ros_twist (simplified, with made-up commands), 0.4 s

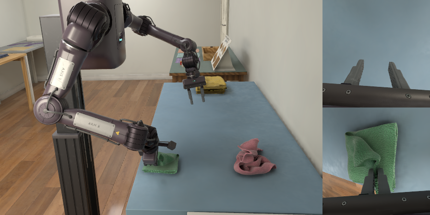R 254 -115 818, 8 57 -82, -5 -82 -57, 6. L 439 333 921, 17 -18 -97, -98 -17 -14, 50. Base. Camera 378 -1250 1446, -8 94 -33, 100 7 -4

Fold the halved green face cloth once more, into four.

right_twist: {linear: {x: -0.005, y: -0.001, z: -0.001}, angular: {x: 0.00, y: 0.00, z: 0.00}}
right_gripper: {position: 0.007}
left_twist: {linear: {x: 0.000, y: 0.000, z: 0.000}, angular: {x: 0.00, y: 0.00, z: 0.00}}
left_gripper: {position: 0.050}
cmd_vel: {linear: {x: 0.000, y: 0.000}, angular: {z: 0.000}}
